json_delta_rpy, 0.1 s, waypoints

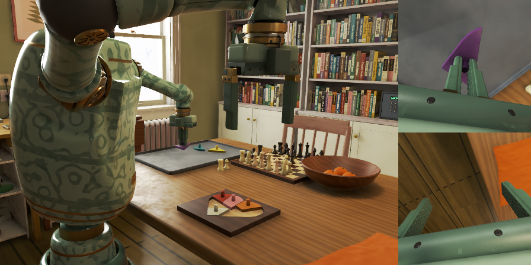R 443 -367 329, 0 -1 -100, 87 50 -1, 110. L 274 533 79, 1 -1 -100, 91 -40 1, 10. Base. Camera 337 -933 420, 0 98 -20, 100 0 1

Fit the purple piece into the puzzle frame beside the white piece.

{"right": {"position": {"x": 1.3, "y": 0.1, "z": 0.0}, "rotation": {"roll": 0.3, "pitch": 0.1, "yaw": 0.8}}, "left": {"position": {"x": 93.6, "y": -113.5, "z": 14.6}, "rotation": {"roll": 0.1, "pitch": 0.8, "yaw": 10.5}, "grip": 0.00}, "base": {"forward": 0.3, "left": 0.5, "turn_left": 0.0}}
